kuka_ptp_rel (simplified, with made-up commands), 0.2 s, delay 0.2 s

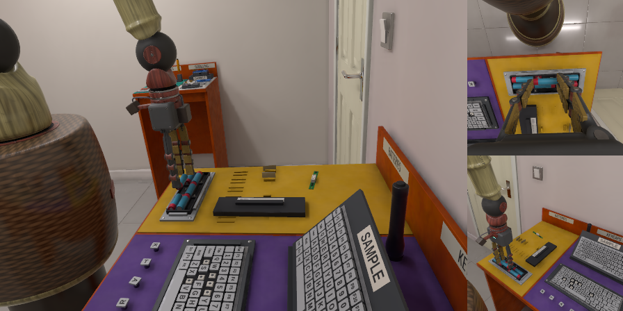R joints 14 1 48 116 0 14 9, 373 -87 59, 1 0 -100, 41 91 0, 55. Torso joints 256. Camera 346 -828 394, 20 90 -39, 96 -25 -11

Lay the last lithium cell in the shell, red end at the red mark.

PTP_REL {A1 0.02, A2 0.82, A3 0.43, A4 -0.54, A5 -0.15, A6 -0.58, A7 0.63}
GRIP(48.5)
